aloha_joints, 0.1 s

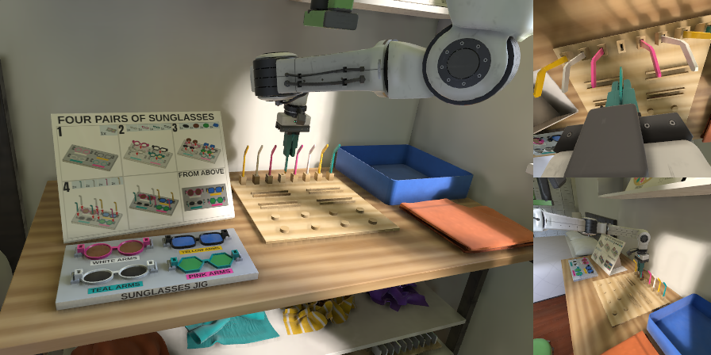R joints -41 78 91 62 -79 -82 -28, 931 69 137, 4 0 -100, 12 -99 0, 8. Torso joints 461. Base. Camera -172 419 508, 90 -23 -37, -21 -97 9
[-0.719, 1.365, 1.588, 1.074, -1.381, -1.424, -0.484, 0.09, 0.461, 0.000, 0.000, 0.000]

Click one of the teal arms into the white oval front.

[-0.871, 1.364, 1.628, 1.302, -1.377, -1.437, -0.563, 0.00, 0.461, 0.000, 0.000, 0.000]
